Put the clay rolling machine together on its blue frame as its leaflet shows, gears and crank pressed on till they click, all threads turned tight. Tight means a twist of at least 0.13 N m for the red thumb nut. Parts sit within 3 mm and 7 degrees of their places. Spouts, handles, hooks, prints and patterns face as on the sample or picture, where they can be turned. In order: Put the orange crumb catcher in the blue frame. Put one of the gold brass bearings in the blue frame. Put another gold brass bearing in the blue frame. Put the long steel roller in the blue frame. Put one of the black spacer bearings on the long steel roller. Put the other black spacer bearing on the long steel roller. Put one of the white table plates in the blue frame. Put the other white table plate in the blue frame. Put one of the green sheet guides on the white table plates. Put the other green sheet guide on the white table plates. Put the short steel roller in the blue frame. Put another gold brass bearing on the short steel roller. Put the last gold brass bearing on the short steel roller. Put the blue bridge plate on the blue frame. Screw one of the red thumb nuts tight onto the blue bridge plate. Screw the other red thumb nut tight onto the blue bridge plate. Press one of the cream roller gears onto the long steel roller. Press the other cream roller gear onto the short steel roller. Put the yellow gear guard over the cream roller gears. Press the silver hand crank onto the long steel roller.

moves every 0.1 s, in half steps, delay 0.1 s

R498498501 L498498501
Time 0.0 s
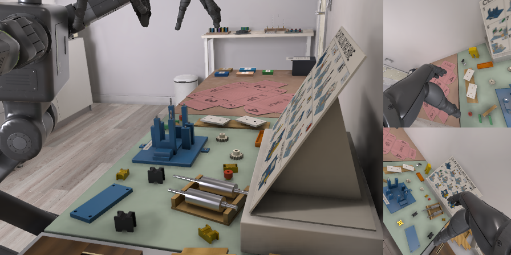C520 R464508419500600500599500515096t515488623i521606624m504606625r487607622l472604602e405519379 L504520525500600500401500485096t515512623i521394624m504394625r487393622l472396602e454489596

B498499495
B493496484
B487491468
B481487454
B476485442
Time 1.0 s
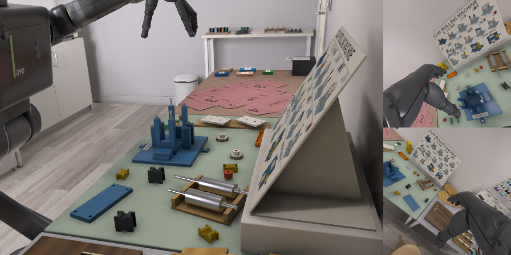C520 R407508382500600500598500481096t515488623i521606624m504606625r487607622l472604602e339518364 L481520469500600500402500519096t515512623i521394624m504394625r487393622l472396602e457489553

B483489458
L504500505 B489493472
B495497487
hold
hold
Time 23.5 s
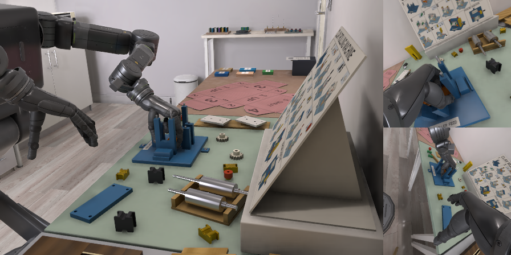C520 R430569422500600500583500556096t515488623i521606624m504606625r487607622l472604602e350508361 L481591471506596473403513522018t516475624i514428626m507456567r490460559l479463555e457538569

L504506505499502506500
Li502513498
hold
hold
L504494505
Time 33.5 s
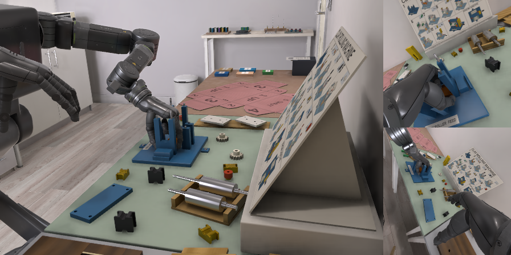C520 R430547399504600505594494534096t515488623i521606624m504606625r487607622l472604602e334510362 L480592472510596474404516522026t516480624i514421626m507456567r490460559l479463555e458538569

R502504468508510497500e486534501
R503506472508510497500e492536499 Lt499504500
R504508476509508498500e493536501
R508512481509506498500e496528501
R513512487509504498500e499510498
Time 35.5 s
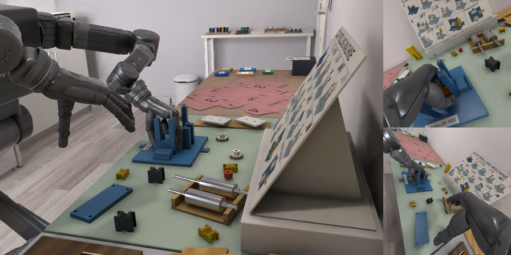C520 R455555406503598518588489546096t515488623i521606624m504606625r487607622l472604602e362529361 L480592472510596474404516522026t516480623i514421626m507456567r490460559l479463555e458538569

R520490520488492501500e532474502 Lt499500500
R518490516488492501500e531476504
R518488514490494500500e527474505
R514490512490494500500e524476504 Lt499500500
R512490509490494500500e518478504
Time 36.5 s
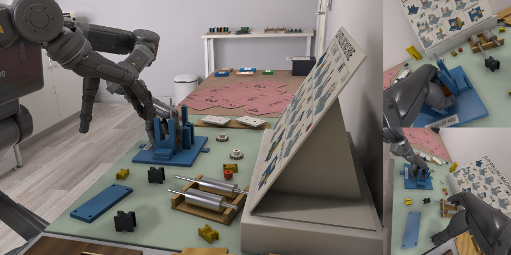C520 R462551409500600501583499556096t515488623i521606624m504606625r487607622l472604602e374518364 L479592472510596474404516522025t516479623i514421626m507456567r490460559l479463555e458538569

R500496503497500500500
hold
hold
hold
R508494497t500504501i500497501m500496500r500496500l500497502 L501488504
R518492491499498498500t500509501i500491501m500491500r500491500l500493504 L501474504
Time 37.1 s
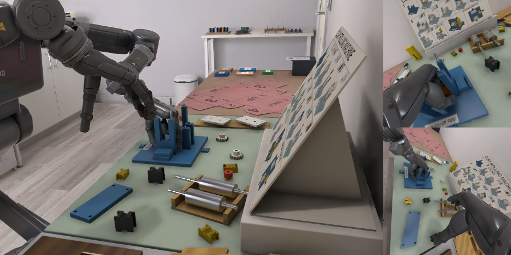C520 R463551409500600500583500556096t515488623i521606624m504606625r487607622l472604602e374517364 L479592472509596474404515522025t516478623i514421626m507456567r490460559l479463555e457538569

R535504480496498495500t500511501i500489501m500488500r500488500l500491504 L501460504
R548522470497498492500t500513500i500488500m500488500r500488500l501491504 L498456504
R556536461497498492500t500512500i500489500m500488500r500488500l501492503 L498456501t500502501i500501500m500500504r500500503l500500501
R562542456495498494500t500512500i500489500m500488500r500488500l500491502 L497456500t501503501i501502499m500500505r500500504e506472501
R567546455494498492500t500514500i500489500m500488500r500488500l500488501 L498456501m500500506r500501503l500498503
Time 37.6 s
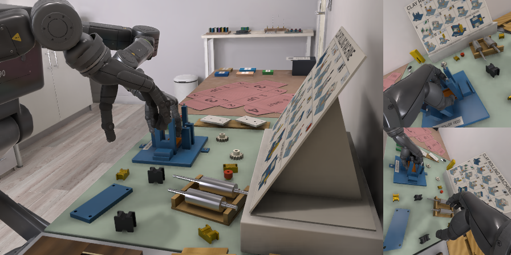C520 R475557401504600498582498557068t515506624i521588626m504589625r488589622l473592608e382521367 L480582472510596473404516522025t515479624i514422626m507456569r490460560l479463556e458532570

R569548456495498491500t500513500i500489500m500488500r500488500l500486501 L498456501t500502500r500500502
R565548457495498491500t500510500i500488500m500488500r500488500l500487500e544518524 L498458501i500501500r500500502l500499502
R562550459495498491500t500509500i500488500m500489500r500489500l500494500 L497458502m500500501
R559550461494498492500t500503500i500497500m500499500r500495500l500496500 L498454504r500500502l500500501
R552554466495500494500t501518496i500491498m500495499r500497500l500497500 L496452508500502500500
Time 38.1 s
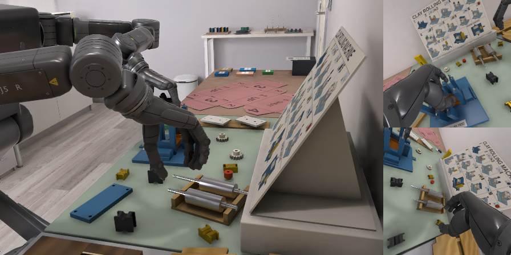C520 R494571388511599494580494559033t515522624i521570626m504571625r488570622l472574609e395527374 L479570472510596473404516522026t515482624i515424625m507456574r491460564l479462559e459526570

R539552475495500494500t500501500i500498500m500498500 L493456526504510499500e493468531
R526548485t500506499i500495499m500497499l500498500 L486462547507520499500r499499501e483466556
R512538493t501516495i500490497m500494498 L481472566509528498500e471474579
R503530500499500498500t500497501i500501500m500499500 L478482579510534500500
R498514501m500501501 L476492583511536501500
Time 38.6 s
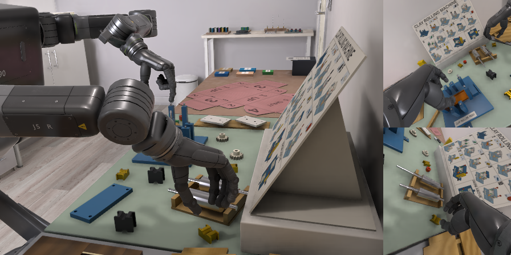C520 R502584383514599492580494560011t516537621i521561623m504566624r488569622l472571609e401533380 L476561484507597477409515538026t515482624i515424625m507456574r490460566l479461559e453519587

R498504501 L474496584512536499500
Ri500503501 L474500584512536499500
L474502584512536499500
L474502584512538499500
L474504584514538499500
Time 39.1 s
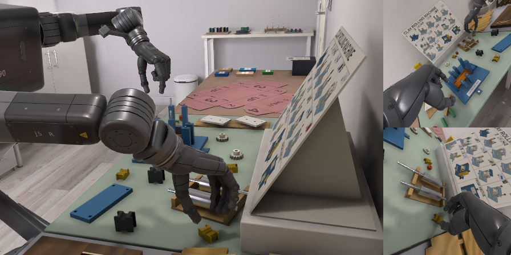C520 R502586383515599492580493560027t515526624i521568625m504568625r488569622l472571609e401534380 L469561507502599487427510568026t515482624i515424625m507456574r490460566l479461559e435518610

L474506584514538499500
L476510580512536499500
L477516574512534499500
L478524566510530500500
L487530541507520499500
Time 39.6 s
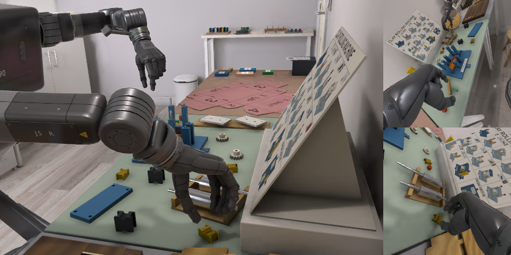C520 R502586383515599492580493560027t515526624i521568626m504568625r488569622l472571609e402534380 L463564529500600497454502589026t515482624i515424625m507456574r490460566l479461559e416519622

L495528517
L498518504
hold
hold
hold
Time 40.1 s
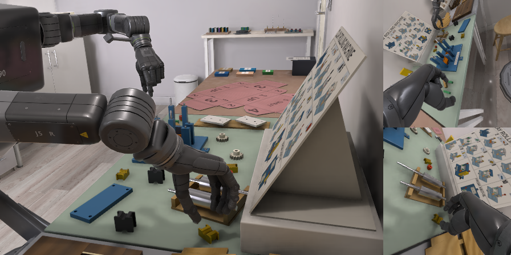C520 R502586383515599492580493560027t515526624i521568626m504568625r488569622l472571609e402534380 L462570533501600500459501591026t515482624i515424625m507456574r490460566l479461559e415519623

hold
hold
L498498497
R499498498
L496498498
R497498500
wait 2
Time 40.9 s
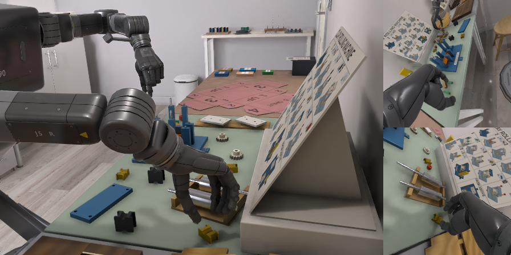C520 R502586383515599492580493560027t515526624i521568626m504568625r488569622l472571609e402534380 L461570532501600500459501591026t515482624i515424625m507456574r490460566l479461559e415519623

R498512501
R498526501
R498530501
R497530500
R497528500
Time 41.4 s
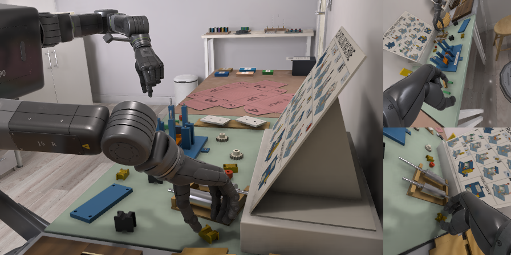C520 R502592383514599492580493560027t515526624i521568626m504568625r488569622l472571609e402537382 L461570532500600500459501591026t515482624i515424625m507456574r490460566l479461559e415519623

R497522500
R497512500
R497504500
hold
hold
Rt500505500i500495500m500495500r500495500l500495500
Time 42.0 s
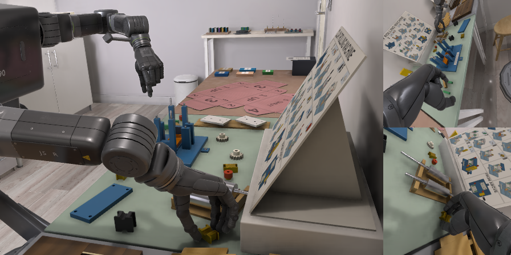C520 R502595383515599491580493560027t515526624i521568626m504568625r488569622l472571609e402539383 L461570532501600500459501591026t515482624i515424625m507456574r490460566l479461559e415519623

hold
Ri500494500m500495500r500495500l500495500
Rt501505500i500494500m500495500r500495500l500495500
Rt501505500i500494500m500495500r500495500l500495500
Rt501501500i500496500m500495500r500495500l500495500
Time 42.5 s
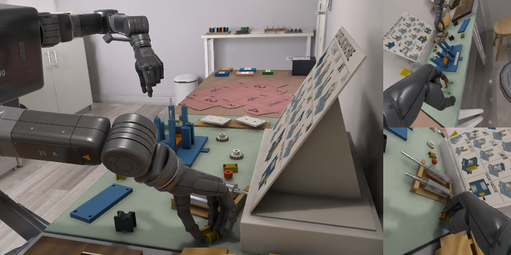C520 R502595383515599491580493560017t514529625i521561626m504561626r488561622l472563609e402538383 L461570532501600500459501591026t515482624i515424625m507456574r490460566l479461559e415519623

Rt501506498i500497498m500499499r500494500l500494500
Rt502515495i500493497m500498498
Rt503524492i499489496m500496498
Rt503524492i499488496m500495498
Rm500494497
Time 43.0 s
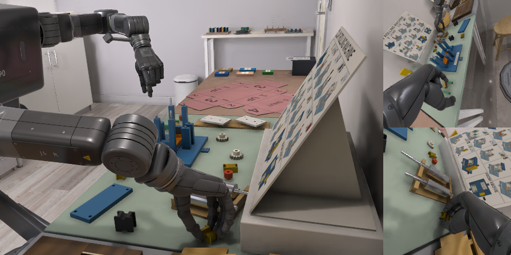C520 R502595383515599491580493560014t514532624i521561626m504561625r487556622l472557609e402539383 L461570532501600500459501591026t515482624i515424625m507456574r490460566l479461559e415519623

Ri499486495
hold
hold
Rr501505500
hold
Ri500488496
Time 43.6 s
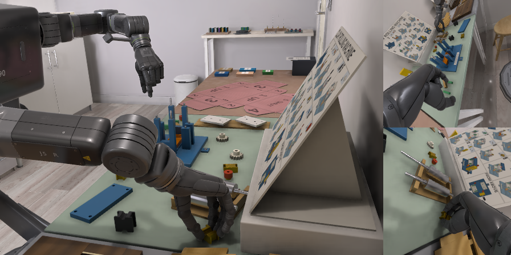C520 R502595383515599491580493560014t514532624i520561626m504561625r488558622l472557609e402539383 L461570532501600500459501591026t515482624i515424625m507456574r490460566l479461559e415519623

Rr502505499
Rr502504499
Rr500505500
Rr498507501
hold
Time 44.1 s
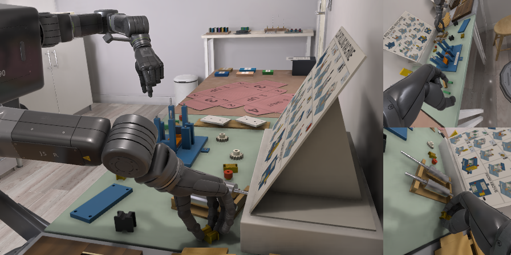C520 R502595383515599492580493560014t514532624i521561626m504562625r489566621l472557609e402539383 L461570532501600500459501591026t515482624i515424625m507456574r490460566l479461559e415519623

hold
R498496501
R498488501
R497474505502498499500
R493462513500496497500
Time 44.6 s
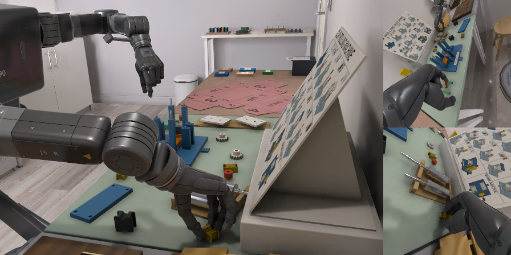C520 R502593384515599492579493560014t514532624i521561626m504562625r488569622l472557609e402538382 L462570532500600500459501591026t515482624i515424625m507456574r490460566l479461559e415519623

R488458533499492498500
R484460551500488500500e486478483
R479460564501486502500
R477460571501484502500
R477458577500482500500
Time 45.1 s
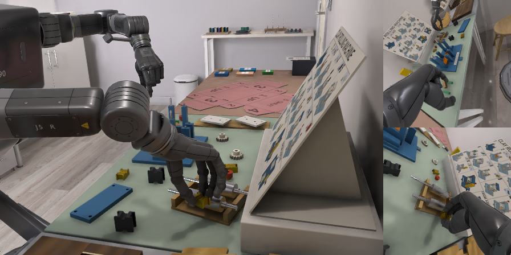C520 R498583398516599493572493569014t514532624i521561626m504562625r488569622l472557609e398533377 L461570532500600500459501591026t515482624i515424625m507456574r490460566l479461559e415520623

R476458583500482500500
R473456585500482500500
R473456585500480500500
R474458587502480499500e511480504
R475458588503480500500
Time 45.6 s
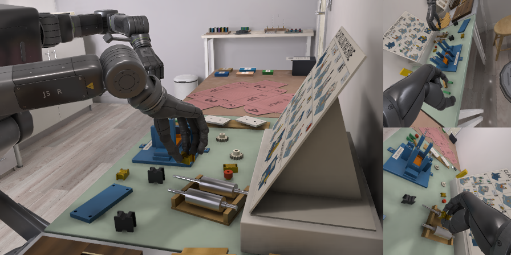C520 R491571421517598496559493581014t515532624i521561626m503562625r488569622l472557609e398528376 L461570532501600500459501591026t515482624i515424625m507456574r490460566l479461559e415520623

R472456588501480502500
R472456588500480500500
R474456587500480500500
R474458587500480500500e526478520
R472462588500480500500e529478523
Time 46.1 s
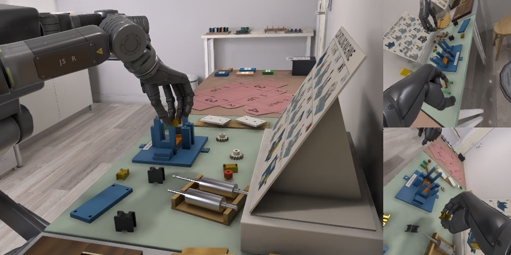C520 R484560445518598499542493590014t515532624i521561626m503562625r488569622l472557609e404523381 L461570532500600500459501591026t515482624i515424625m507456574r490460566l479461559e415520623

R472468591501480502500e531484529
R472484588503480500500e533494532
R476504580502482499500
R482532552500488500500
R491546525500494500500
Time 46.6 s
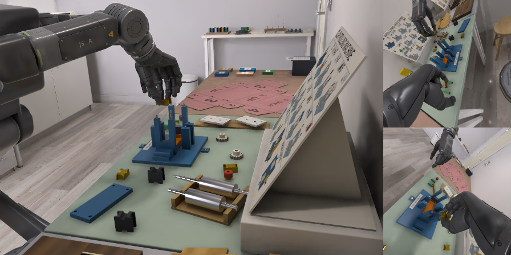C520 R478559467517599502527493596014t515532624i521561626m503562625r488569622l472557609e411523388 L461570532500600500459501591026t515482624i515424625m507456574r490460566l479461559e415520623

R495546507
R497534500
R498516497
hold
R497498500
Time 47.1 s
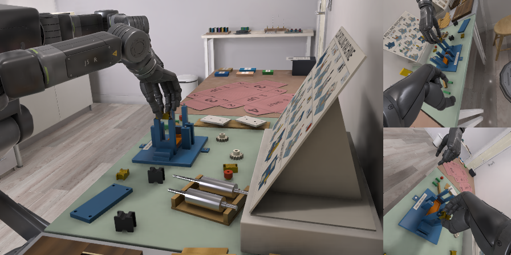C520 R478567468517598502526493596014t515532624i521561626m503562625r488569622l472557609e411527388 L461570532501600500459501591026t515482624i515424625m507456574r490460566l479461559e415520623

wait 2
R497498500498500497500
R497498500495502494500
R497502500
R497506500499500498500
hold
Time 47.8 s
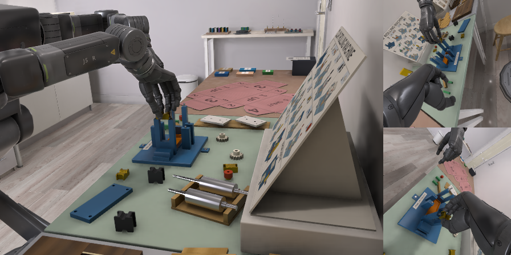C520 R478568468520598500527495596014t515532624i521561626m503562625r488569622l472557609e411527388 L461570532501600500459501591026t515482624i515424625m507456574r490460566l479461559e415520623

hold
hold
R499510498
R497524500
R497534500e498510501
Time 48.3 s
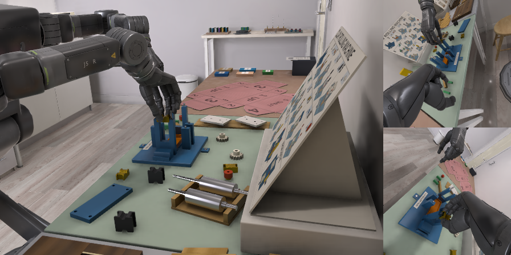C520 R478571468520598500526495596014t515532624i521561626m503562625r488569622l472557609e411529389 L461570532500600500459501591026t515482624i515424625m507456574r490460566l479461559e415520623

R497536500
R497538500
R497538500
R497528500
R497516500
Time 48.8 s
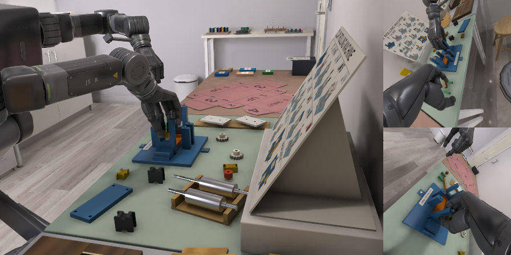C520 R478581468520598500526495596014t515532624i521561626m503562625r488569622l472557609e410533389 L461570532500600500459501591026t515482624i515424625m507456574r490460566l479461559e415519623

R497510500
R497508500
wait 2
R499500498t502516495i499491497m500495498r500502500
Rt501506498i500497499m500498499r500501500
Rt500499500i500501500m500501500l500501500
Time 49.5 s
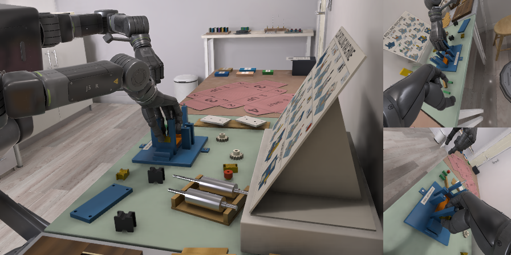C520 R478583468520598500526495596015t514531624i521562626m503562625r488570622l472557609e410534389 L461570532501600500459501591026t515482624i515424625m507456574r490460566l479461559e415519623

Rt500499500i500501500m500501500l500502500
Rt500498500i500502500m500502500r500502500l500503500
Rt500498500i500502500m500503500r500503500l500503500
Rt500496500i500504500m500504500r500504500l500504500
Rt500497500m500502500r500501500
Ri500503500r500498500l500508500
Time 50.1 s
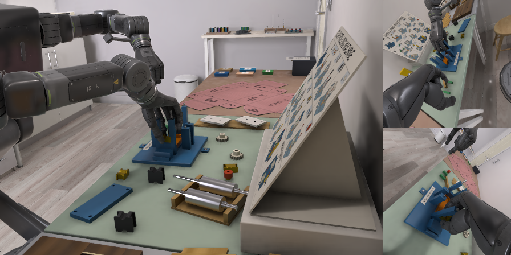C520 R478584468520598500526495596023t514527624i521566626m503566625r488574622l472561609e410534389 L461570532500600500459501591026t515482624i515424625m507456574r490460566l479461559e415519623

Rt501500500m501500500r500496500l500508500
Rr500495500
hold
R497498500m500501500
Rl501500500
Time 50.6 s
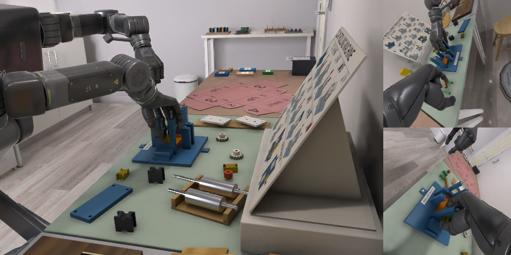C520 R478584468520598500526495596026t515527624i521568626m504567625r488568622l472570609e410534389 L461570532501600500459501591026t515482624i515424625m507456574r490460566l479461559e415519623

hold
R499496498t500499500m500501500l500501500
R499484498l500501500
R497468500r500501500
R497450500
R496440498
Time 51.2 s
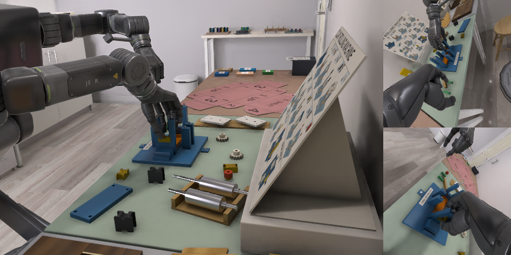C520 R478578468520598500526495596027t515526624i521568626m504568625r488569622l472571609e410532389 L461570532500600500459501591026t515482624i515424625m507456574r490460566l479461559e415519623

R498432497e506462498
R498432497
R493436495501506502500
R491444492502516503500
R486464486504524502500
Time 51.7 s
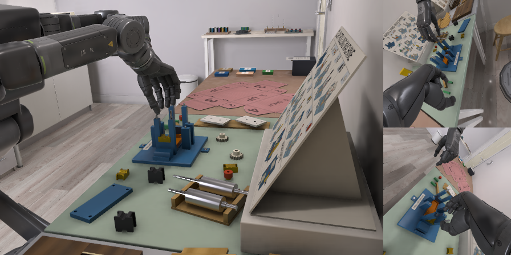C520 R477561467519598499532494595027t515526624i521568626m504568625r488569622l472571609e410522387 L461570532500600500459501591026t515482624i515424625m507456574r490460566l479461559e415520623

R480482480507532502500
R477500477507536502500
R480508478507536502500
R480512478508536504500e476494479
R478516479507536505500
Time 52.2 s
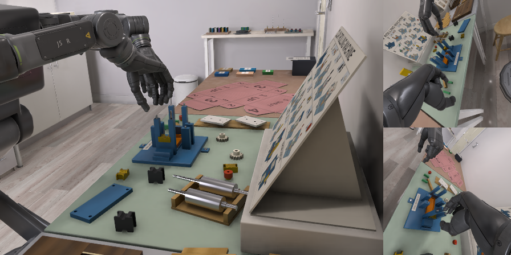C520 R472561462516599500561490579027t515526624i521568626m504568625r488569622l472571609e403520380 L461570532500600500459501591026t515482624i515424625m507456574r490460566l479461559e415520623

R478518479505536503500
R478520479507536502500
R478522479508534504500
R479524476507536505500
R480524478505536503500
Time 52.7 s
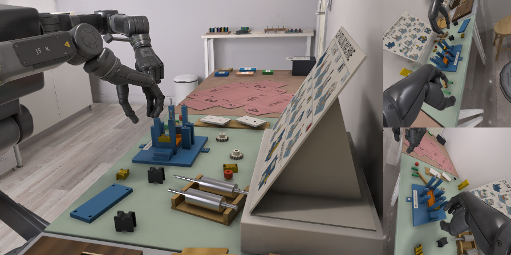C520 R467567456513599501584489554027t515526624i521568626m504568625r488569622l472571609e397524376 L461570532500600500459501591026t515482624i515424625m507456574r490460566l479461559e415520623

R478524479507536502500
R478524479507536502500
R480524478507536502500
R478526479507536505500
R478526479507536505500e492514496
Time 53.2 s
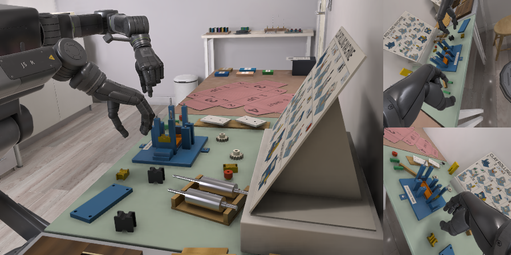C520 R461574450511599503597489522027t515526624i521568626m504568625r488569622l472571609e393530374 L461570532500600500459501591026t515482624i515424625m507456574r490460566l479461559e415520623

R480526478505536503500
R480526478505536503500
R478528479507536502500
R478530479507534502500
R484528482505526503500
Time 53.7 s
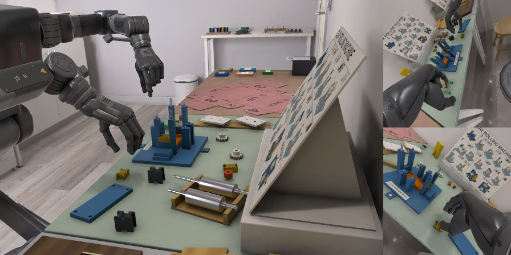C520 R456582445510599506599491487027t515526624i521568626m504568625r488569622l472571609e391536373 L461570532501600500459501591026t515482624i515424625m507456574r490460566l479461559e415520623

R489524489502518503500
R493514495501510502500
hold
hold
R499512498
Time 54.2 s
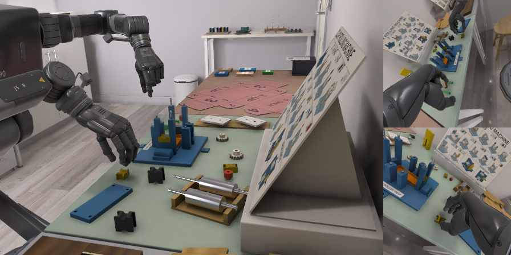C520 R454586443509599507597493478027t515526624i521568626m504568625r488569622l472571609e391538374 L461570532501600500459501591026t515482624i515424625m507456574r490460566l479461559e415520623

R499526498
R499532498e497510502
R499530498
R497528500
R497524500
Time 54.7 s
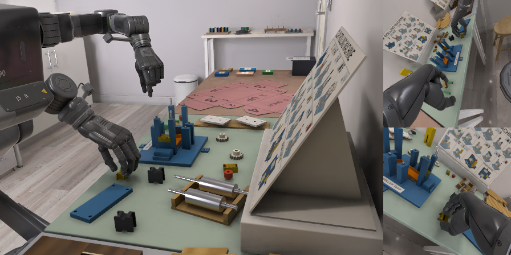C520 R455594443509599507597493478027t515526624i521568626m504568625r488569622l472571609e390542374 L461570532501600500459501591026t515482624i515424625m507456574r490460566l479461559e415519623

R499512498
hold
R499502498
hold
Rt500502500i500495499m500498500r500496500l500497500
Rt500504500i500493499m500496500r500494500l500495500
Rm500496500l500495500
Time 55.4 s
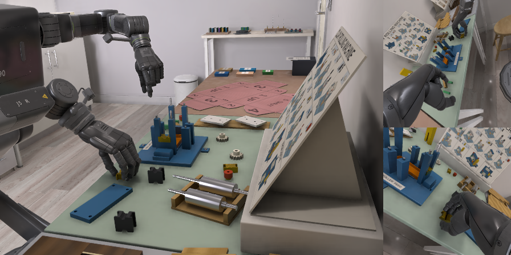C520 R454595443509599507597493478024t515526624i521564625m504566625r488566622l472568609e389543374 L461570532501600500459501591026t515482624i515424625m507456574r490460566l479461559e415519623

Ri500495500m500496500r500494500l500495500
R499502498t500504500i500496500m500496500r500494500l500495500
Ri500496500m500496500r500494500l500495500
Rt500499500i500501500m500495500r500494500l500495500
Rt501504499i500498499m500499500r500497500l500495500
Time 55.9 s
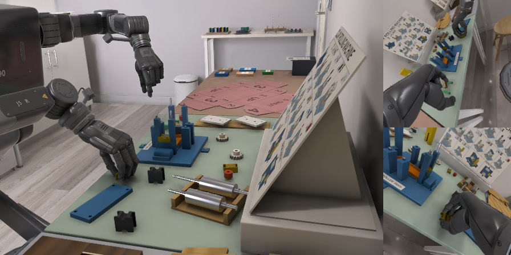C520 R455595443509599507597493478017t515528624i521560626m504561625r488557622l472560609e389543374 L461570532501600500459501591026t515482624i515424625m507456574r490460566l479461559e415519623

Rt501513497i499493498m500498499
Rt502522494i499489497m500497498
Rt502524492i499488496m500495497
Ri499486495m500493497r500499499
Rr500498499l500499500
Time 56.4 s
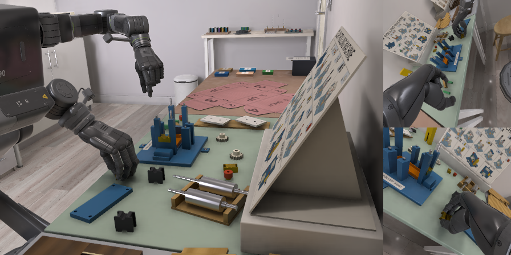C520 R455595443509599507597493478014t515531624i521560626m504561625r488556622l472557609e389543374 L461570532501600500459501591026t515482624i515424625m507456574r490460566l479461559e415519623

Ri499485495
Rr500499500
Rr500505500
Ri500488496r501505500
hold
Rr502505499
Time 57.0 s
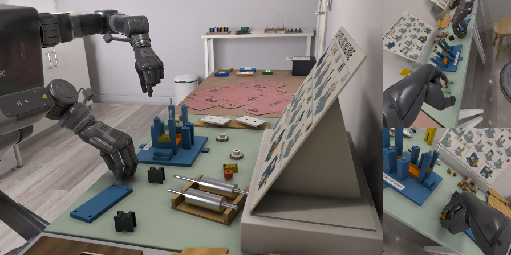C520 R455595443509599507597493478014t515531624i520560626m503561625r488559621l472556609e389543374 L461570532501600500459501591026t515482624i515424625m507456574r490460566l479461559e415519623

hold
Rr501504499
Ri500489496m501492497r500505500
hold
hold
